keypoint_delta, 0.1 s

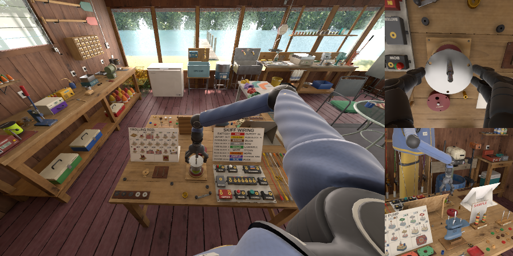R 28 810 598, 0 100 0, -100 0 7, 104, tips 0 -64 177, 15 61 178, -15 62 178. Base. Camera 937, 0 63 77, 100 0 0

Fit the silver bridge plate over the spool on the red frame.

R500500496484501500515501498t500524499i500480500m500481500 B500500500
